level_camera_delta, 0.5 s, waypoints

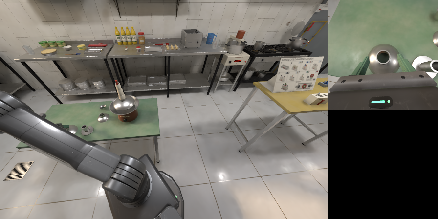R -766 682 461, -21 77 61, 94 0 33, 78. Base. Camera 1484, 0 72 69, 100 0 0

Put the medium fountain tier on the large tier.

R495536516500500500484 B500500500
